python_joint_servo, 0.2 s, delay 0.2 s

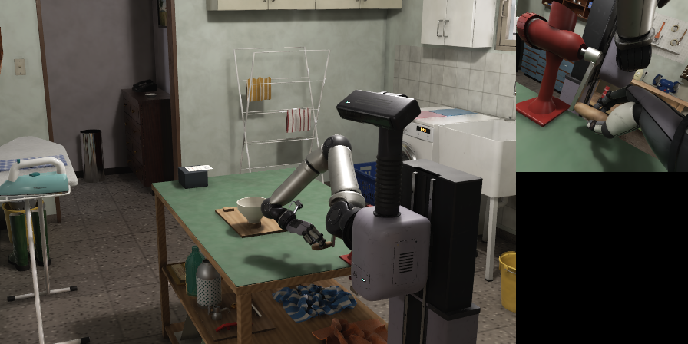R joints 30 135 99 116 -28 -104 -124, 53 -352 65, -53 35 -77, 2 92 40, 19, tips 13 22 105, 20 54 105, 6 55 104, -9 36 47. Torso joints 634. Base. Camera 916 1246 784, -37 -89 -26, -92 38 -1
arm.servo_j([0.527, 2.355, 1.733, 2.019, -0.492, -1.810, -2.165])
arm.gripper.move(0.019)
arm.move_thumb(0.013, 0.022, 0.105)
arm.move_index(0.020, 0.054, 0.105)
arm.move_middle(0.006, 0.055, 0.104)
arm.move_ring(-0.009, 0.036, 0.047)
torso.move(0.634)
base.move(0.000, 0.000, 0.000)

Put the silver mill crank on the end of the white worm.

arm.servo_j([0.527, 2.355, 1.733, 2.019, -0.492, -1.811, -2.165])
arm.gripper.move(0.030)
arm.move_thumb(0.013, 0.016, 0.105)
arm.move_index(0.019, 0.060, 0.105)
arm.move_middle(0.006, 0.061, 0.105)
arm.move_ring(-0.009, 0.036, 0.049)
